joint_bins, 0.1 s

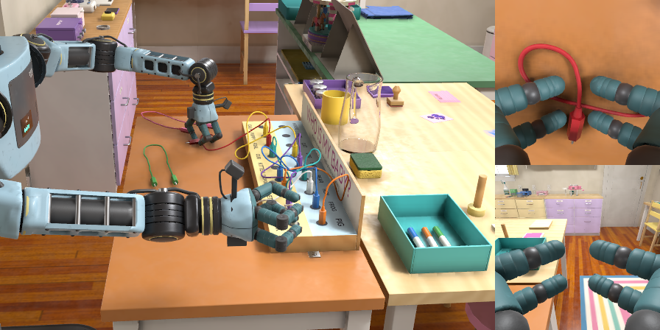R joints 110 84 -122 99 -40 -20 -139, 641 -459 226, 100 0 0, 0 -100 0, 19, tips 19 -18 109, 19 18 109, -19 18 109, -19 -18 109. L joints 66 61 -71 86 -101 87 -40, 505 370 -8, 0 0 -100, 46 -89 0, 19, tips 19 18 108, 19 -18 108, -19 -18 108, -19 18 108. Torso joints 561. Base. Camera 461 -1283 696, 10 90 -42, 100 -9 2

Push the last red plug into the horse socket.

128 128 128 128 128 128 128 43 128 128 128 128 128 128 128 128 128 128 128 128 128 128 128 127 128 128 127 39 128 126 127 128 131 127 128 131 127 128 125 126 128 128 128 128
